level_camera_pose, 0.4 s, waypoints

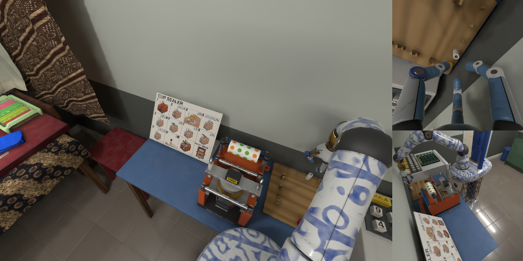R 575 699 444, 11 99 7, 45 -12 89, 36, tips 0 -26 147, 22 13 147, -23 13 147. Base. Camera 1605, 0 72 69, 100 0 0
R644675361511599507545488589036t500500500i500500500m500500500 B500500500

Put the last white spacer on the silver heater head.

R647691361512599508545488589036t500501500i501500500m501501500
